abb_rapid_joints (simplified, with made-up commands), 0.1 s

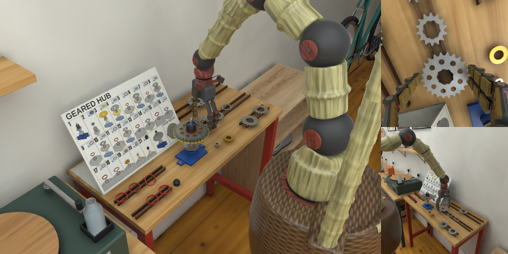R joints 33 18 41 85 0 35 -92, 503 -304 43, 0 0 -100, -86 51 0, 98. Torso joints 213. Base. Camera 55 821 919, 33 -73 -60, -91 -41 -1
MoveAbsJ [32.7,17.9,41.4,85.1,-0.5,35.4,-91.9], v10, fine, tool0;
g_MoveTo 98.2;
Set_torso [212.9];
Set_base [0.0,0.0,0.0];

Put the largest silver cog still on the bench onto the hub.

MoveAbsJ [31.8,13.3,40.2,87.8,0.0,38.1,-91.7], v300, fine, tool0;
g_MoveTo 86.1;
Set_base [0.1,0.0,0.0];
